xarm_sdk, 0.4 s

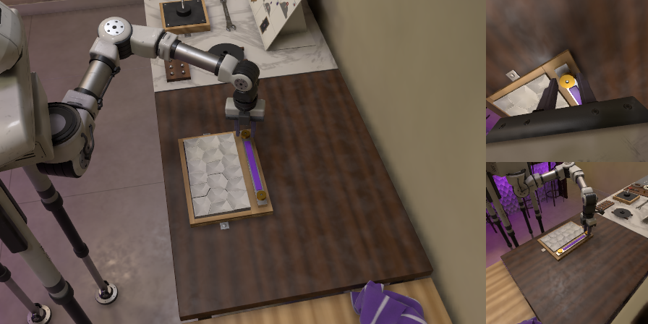R 732 110 54, 1 -1 -100, 92 -40 1, 35. Base. Camera 413 -822 1154, 20 59 -78, 95 -31 0
arm.set_servo_cartesian([732.3, 110.0, 54.2, 179.5, 0.4, 66.4])
arm.set_gripper_position(271)
base.move(0.0, 0.0, 0.0)

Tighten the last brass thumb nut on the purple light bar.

arm.set_servo_cartesian([732.2, 110.0, 54.2, 179.5, 0.4, 66.6])
arm.set_gripper_position(164)
base.move(0.0, -0.1, 0.0)
